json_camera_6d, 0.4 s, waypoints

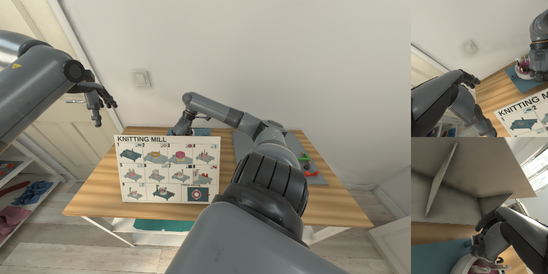R -121 27 721, -11 67 73, -63 52 -58, 33, tips 17 22 124, 26 71 125, 6 71 125, -13 40 66. L -347 -83 473, -1 74 67, 15 66 -74, 96, tips 17 13 122, 29 -106 123, 6 -107 125, -18 -107 121. Base. Head -58 42. Camera 1421, 0 -74 -67
{"right": {"position": [-0.121, 0.027, 0.721], "rotation": [0.765, 0.527, -0.370, -0.635, 0.516, -0.575], "gripper": 0.033, "thumb": [0.017, 0.022, 0.124], "index": [0.026, 0.071, 0.125], "middle": [0.006, 0.071, 0.125], "ring": [-0.013, 0.040, 0.066]}, "left": {"position": [-0.347, -0.083, 0.473], "rotation": [0.989, -0.093, 0.113, 0.147, 0.661, -0.736], "gripper": 0.096, "thumb": [0.017, 0.013, 0.122], "index": [0.029, -0.106, 0.123], "middle": [0.006, -0.107, 0.125], "ring": [-0.018, -0.107, 0.121]}, "base": [0.000, 0.000, 0.000], "head": [-1.013, 0.735]}

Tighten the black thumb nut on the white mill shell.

{"right": {"position": [-0.121, 0.028, 0.721], "rotation": [0.762, 0.529, -0.373, -0.638, 0.516, -0.572], "gripper": 0.021, "thumb": [0.017, 0.028, 0.124], "index": [0.025, 0.065, 0.125], "middle": [0.006, 0.066, 0.125], "ring": [-0.013, 0.040, 0.066]}, "left": {"position": [-0.346, -0.082, 0.474], "rotation": [0.989, -0.093, 0.113, 0.147, 0.661, -0.736], "gripper": 0.096, "thumb": [0.017, 0.013, 0.122], "index": [0.029, -0.106, 0.123], "middle": [0.006, -0.107, 0.125], "ring": [-0.018, -0.107, 0.121]}, "base": [0.000, 0.000, -0.001], "head": [-1.002, 0.731]}
